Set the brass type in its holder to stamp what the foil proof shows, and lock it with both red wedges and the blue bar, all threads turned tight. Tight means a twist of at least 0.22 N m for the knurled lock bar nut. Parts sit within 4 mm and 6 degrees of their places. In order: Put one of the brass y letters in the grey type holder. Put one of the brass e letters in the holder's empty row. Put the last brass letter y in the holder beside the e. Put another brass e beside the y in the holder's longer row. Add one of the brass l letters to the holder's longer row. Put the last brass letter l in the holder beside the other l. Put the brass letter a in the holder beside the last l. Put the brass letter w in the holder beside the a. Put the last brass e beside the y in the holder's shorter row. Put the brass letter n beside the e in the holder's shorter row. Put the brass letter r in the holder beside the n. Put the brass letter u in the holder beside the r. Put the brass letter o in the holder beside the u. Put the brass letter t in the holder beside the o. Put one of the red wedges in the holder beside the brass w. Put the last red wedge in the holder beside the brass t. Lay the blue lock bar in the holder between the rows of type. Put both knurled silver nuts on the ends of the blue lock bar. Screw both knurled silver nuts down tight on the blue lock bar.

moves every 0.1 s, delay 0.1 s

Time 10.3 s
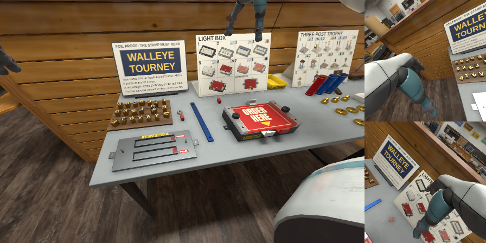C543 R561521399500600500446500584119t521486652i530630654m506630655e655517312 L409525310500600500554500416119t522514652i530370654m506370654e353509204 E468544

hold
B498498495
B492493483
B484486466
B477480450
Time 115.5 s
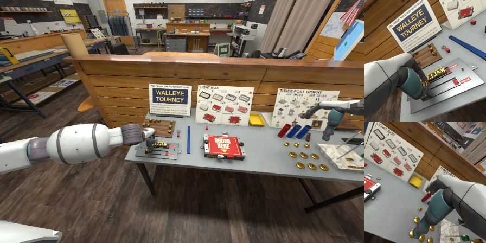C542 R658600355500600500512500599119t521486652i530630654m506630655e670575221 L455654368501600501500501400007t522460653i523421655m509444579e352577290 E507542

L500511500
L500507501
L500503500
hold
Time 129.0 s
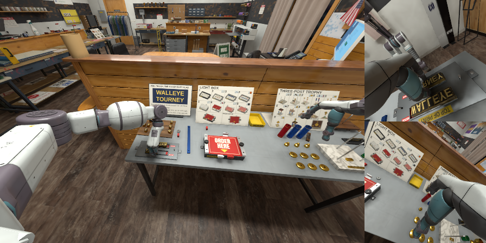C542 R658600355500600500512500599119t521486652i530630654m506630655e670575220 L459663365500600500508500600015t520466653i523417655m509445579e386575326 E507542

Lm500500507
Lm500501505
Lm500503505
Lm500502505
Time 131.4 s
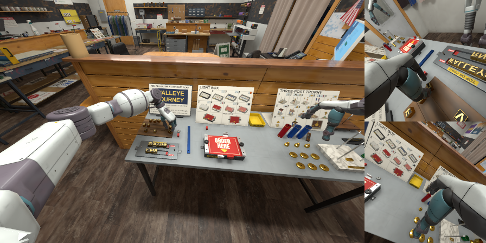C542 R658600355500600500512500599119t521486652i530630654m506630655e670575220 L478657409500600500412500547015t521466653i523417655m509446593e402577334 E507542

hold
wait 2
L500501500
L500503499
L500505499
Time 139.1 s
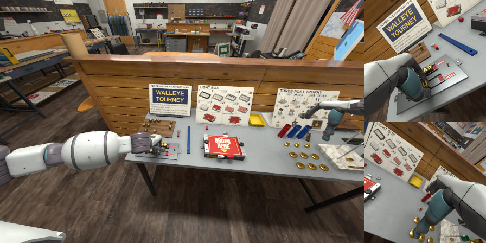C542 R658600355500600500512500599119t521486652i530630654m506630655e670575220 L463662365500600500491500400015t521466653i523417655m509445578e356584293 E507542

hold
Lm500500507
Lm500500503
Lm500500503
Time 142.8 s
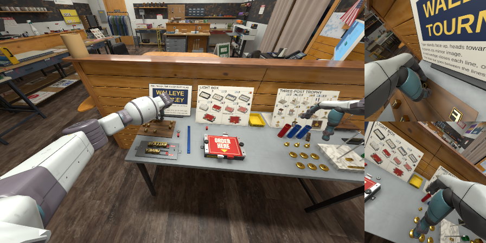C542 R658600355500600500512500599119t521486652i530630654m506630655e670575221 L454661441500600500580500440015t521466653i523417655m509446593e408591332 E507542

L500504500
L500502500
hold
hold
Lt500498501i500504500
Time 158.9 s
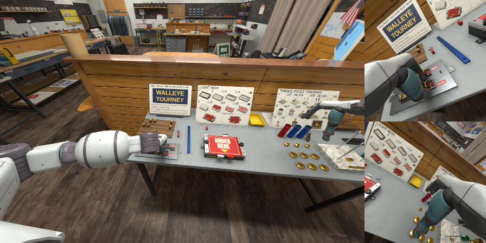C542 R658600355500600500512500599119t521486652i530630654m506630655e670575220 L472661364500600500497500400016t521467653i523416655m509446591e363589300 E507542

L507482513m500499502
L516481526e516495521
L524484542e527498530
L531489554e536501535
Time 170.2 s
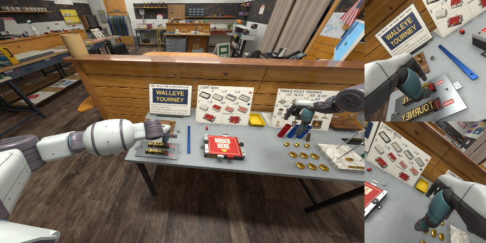C542 R639607367500600499511501599058t522502653i522607655m509555593e665587234 L476653377500600500493500400015t521467653i523417655m509446593e368586306 E507542

R452523529t500511500i500489500 L470479503
R453522528t500511500i500489500 L467478503
R453523528t500510500i501489500 L464480503
R454525528t500510500i501489500 L462482503
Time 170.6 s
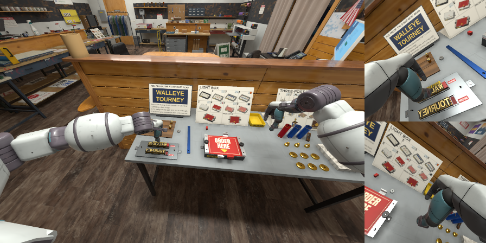C542 R620616379499600499511501599038t522515653i522593655m509555593e656598250 L464644378500600500493500400015t521467653i523417655m509446593e360579301 E507542

R454525529501499499500t500510500i501495500 L461484504
R454524528t500510500i500496500 L459486504e477477476
R454524528t500505500i499500500 L457487505e478477475
R455524528t500506498i501490498m500500499 L456486505e480478474
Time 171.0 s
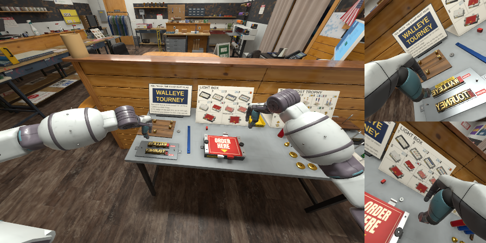C542 R601626390500600499510501600022t522527653i523585655m509555593e644607263 L447637380500600500493500400015t521467653i523417655m509446593e350570291 E507542

R455525528500499500500t500501500i500499500m499500500 L456488504
R456525527t500503500m500500501 L456488504
R456527527t500507499i500496499m500500499 L455490504
R456526527t502520495i503481495m500500496 L455491505
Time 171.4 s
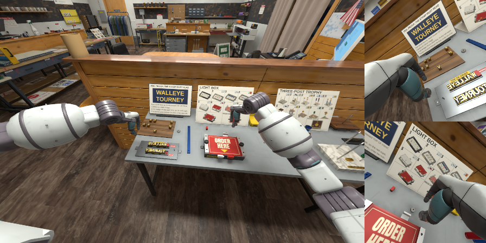C542 R582636402500600499509501600018t522530653i523583655m508555593e631614276 L429633382500600500493500400015t521467653i523417655m509446593e343562281 E507542

R456527526t500501500i500502500m500499500 L458493504
R458526526t499495502m500500502 L464495503
R460526525501499500500i498513503 L469497503
R464526523 L474498503
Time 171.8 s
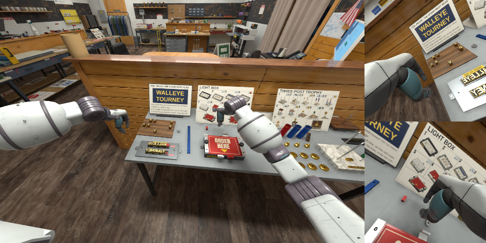C542 R564646412500600499509501600012t522535653i523581654m509554593e616619287 L413630383500600500493500400015t521467653i523417655m509446593e338556271 E507542

R469524519 L478499502
R476519515 L482500502
R484515511 L488501501
R490512507e493501504 L493502500
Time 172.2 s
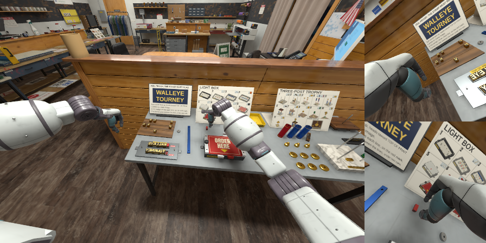C542 R552655420500600499508501600016t521532654i523584655m509555593e604621293 L404630384500600500493500400015t521467653i523417655m509446593e336554266 E507542

R495509504501500500500 L497502500
R498505501
L500501500
R500501500
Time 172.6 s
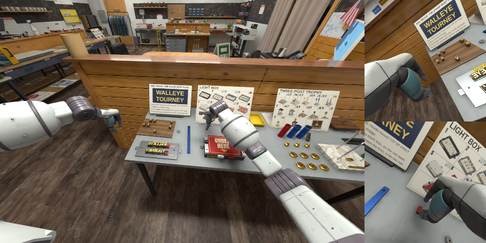C542 R550658421500600500508500600016t521532654i523584655m509555593e601622294 L403630384500600500493500400015t521467653i523417655m509446593e335554265 E507542

hold
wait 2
R500501499
R500502498500501500500
R499503497
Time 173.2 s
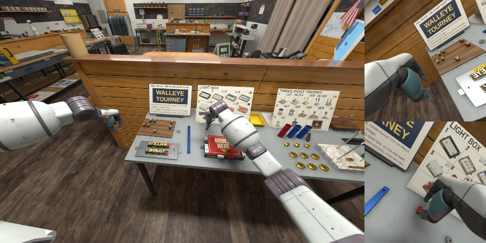C542 R550659421500600500508500600016t521532654i523584655m509555593e601622294 L403630384500600500493500400015t521467653i523417655m509446593e335554265 E507542

R498504497500502500500
R498505497500502500500
R498505497500502500500
R499505498
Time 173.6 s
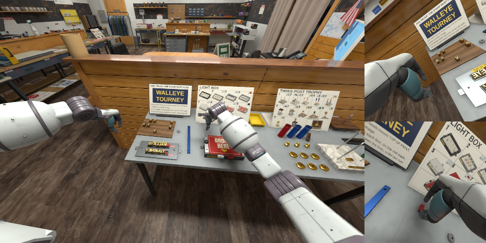C542 R549660420500600500511500599016t521532654i523584655m509555593e601623293 L403630384500600500493500400015t521467653i523417655m509446593e335554266 E507542

R500506499
R501507500
R500507500
R500506500
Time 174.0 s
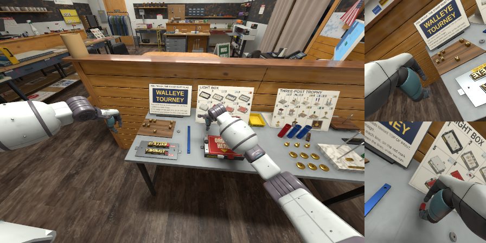C542 R549663419500600500511500599016t521532654i523584655m509555593e601624292 L403630384500600500493500400015t521467653i523417655m509446593e335554266 E507542

R500506500
R500504500
R500503500
hold
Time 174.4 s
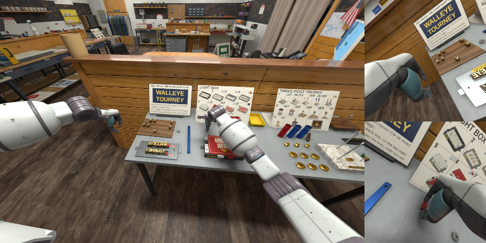C542 R549665419500600500511500599016t521532654i523584655m509555593e600625292 L403630384500600500493500400015t521467653i523417655m509446593e335554266 E507542

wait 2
Rt500505500i500498500
Rt500507500i500496500
Rt500507500i500495500
Rt500506500i500495500
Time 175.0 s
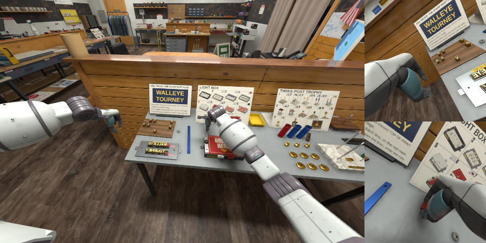C542 R549665419500600500511500599012t521536654i523582655m509555593e600625292 L403630384500600500493500400015t521467653i523417655m509446593e335554266 E507542

Rt500501500i500499500
Rt501506498i501495498m500500498
Rt501511496i502490497m500499496
Rt501515495i502486496
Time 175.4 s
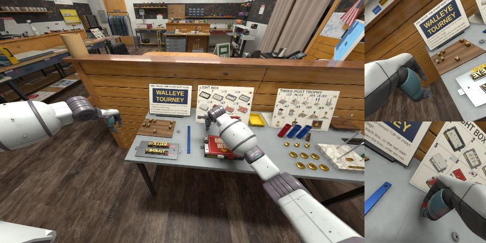C542 R549665419500600500511500599008t521539654i523580655m509555593e600625292 L403630384500600500493500400015t521467653i523417655m509446593e335554266 E507542

R500498500m500500496
R500494500t502513496m500500496
R499488499m500500496
R495483496m500500496
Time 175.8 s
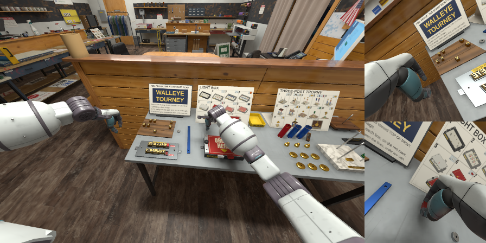C542 R549664419500600500511500599006t521541653i523579654m509554588e600625292 L403630384500600500493500400015t521467653i523417655m509446593e335554265 E507542

R487480490
R472480479m500500496
R459482469
R452487463500501500500m500500496e488511495
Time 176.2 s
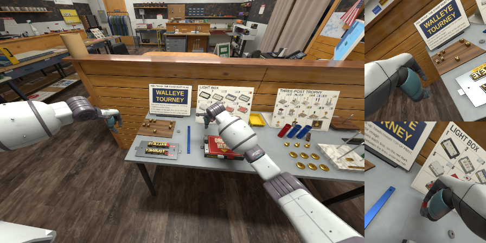C542 R544657415500600500511500599006t521541653i523579654m509554583e600625292 L403630384500600500493500400015t521467653i523417655m509446593e335554265 E507542

R450490462e485511496
R448494461e481512496
R448496460m500502498e477513496
R448498460499501499500e475514496
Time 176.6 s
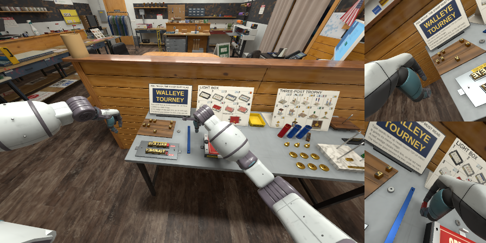C542 R524652400500600501512499599006t521541653i523579654m509554580e595630289 L403630384500600500493500400015t521467653i523417655m509446593e335554266 E507542

R447500460e472514496
R447502460e470514496
R448503461e470513495
R448506460499501500500e469513494
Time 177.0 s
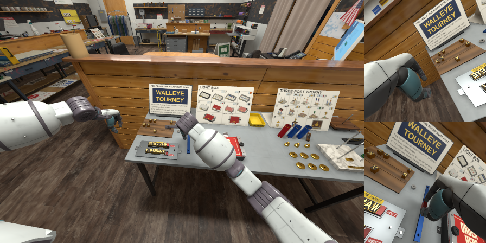C542 R503651383500600501513499599007t521541653i523579654m509556578e584636287 L403630384500600500493500400015t521467653i523417655m509446593e335554266 E507542

R451508463
R459510468
R469511476
R480511484
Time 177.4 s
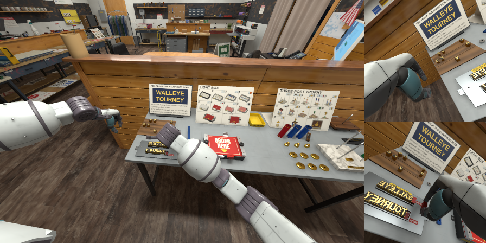C542 R484654368500600501514499599007t521541653i523579654m509556578e572641284 L403630384500600500493500400015t521467653i523417655m509446593e336554266 E507542

R488511491
R495508497
R498505499
hold
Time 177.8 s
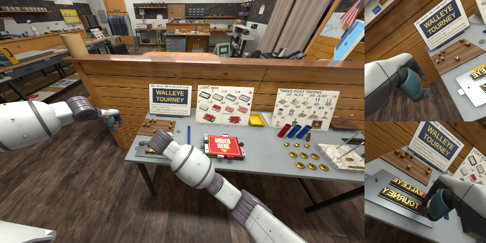C542 R478659364500600500514500599007t521541653i523579654m509556578e568643281 L403630384500600500493500400015t521467653i523417655m509446593e335554266 E507542

R500501500
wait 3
R500500499
R499501497
R498502496
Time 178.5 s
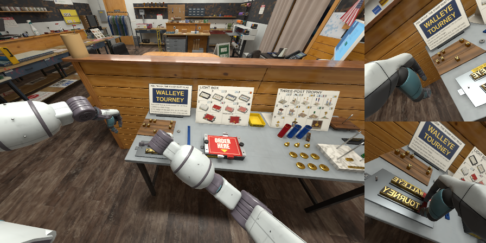C542 R478659364500600500514500599007t521541653i523579654m509556578e568644281 L403630384500600500493500400015t521467653i523417655m509446593e335554266 E507542

R498503495
R498503496
R498504498
R499505500
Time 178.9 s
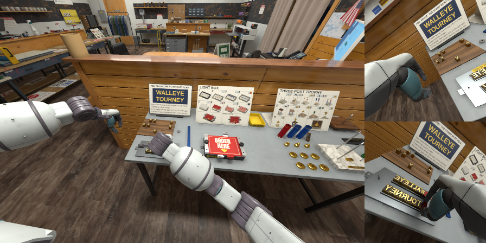C542 R477660362500600500514500599007t521541653i523579654m509556578e568644280 L403630384500600500493500400015t521467653i523417655m509446593e335554266 E507542

R499506501t501512497
R500505500
R500505500
hold
